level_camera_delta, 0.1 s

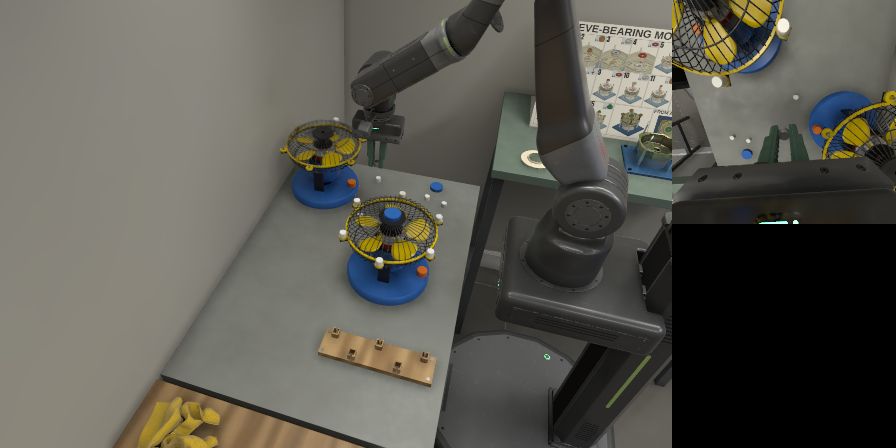R 85 682 924, 0 100 0, -95 0 31, 14. Base. Camera 862, -1 69 72, 100 2 0

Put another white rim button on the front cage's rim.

R452483505500500500486 B500500500
